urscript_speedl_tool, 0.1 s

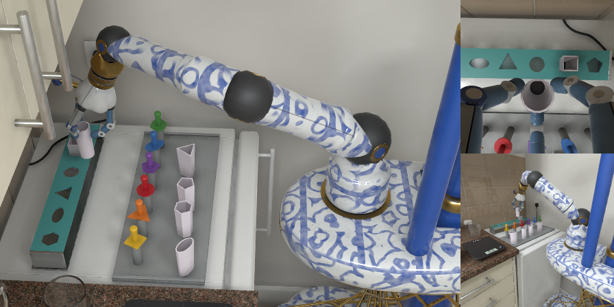R -337 1050 1226, -39 92 1, 49 20 85, 36, tips 0 -26 146, 23 13 146, -22 13 146. Base. Camera 2091, 0 68 74, 100 0 0

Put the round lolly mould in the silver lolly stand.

speedl(in_tool([-0.004, 0.002, 0.122, 0.00, 0.00, 0.00]), a=5)
rq_move(217)
set_thumb([0.000, 0.000, 0.000])
set_index([0.000, 0.000, 0.000])
set_middle([0.000, 0.000, 0.000])
set_base([0.000, 0.000, 0.00])
